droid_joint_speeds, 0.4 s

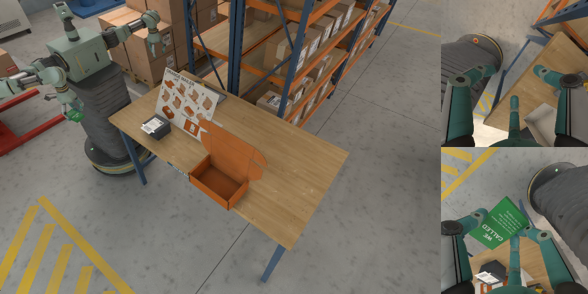R joints 129 66 -111 135 -105 111 95, 323 -300 967, 0 0 -100, -42 91 0, 42, tips 0 -58 146, 1 12 145, -15 9 143. L joints 102 89 -73 134 -125 144 54, 264 405 979, 0 0 -100, 48 88 0, 74, tips 0 45 147, 39 -23 147, -39 -23 147. Torso joints 267. Base. Camera 1602 -711 1952, -37 53 -76, 81 58 1

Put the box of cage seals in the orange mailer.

[-0.20, -0.37, 0.17, -0.05, 0.09, -0.20, 0.44, 0.80, 0.000, 0.000, 0.000, 0.000, 0.000, 0.000, 0.000, 0.000, 0.000, -0.19, -0.56, 0.04, -0.34, -0.11, -0.11, 0.99, 0.48, 0.000, 0.000, 0.000, 0.000, 0.000, 0.000, 0.000, 0.000, 0.000, 0.000, 0.000, 0.000, 0.000]
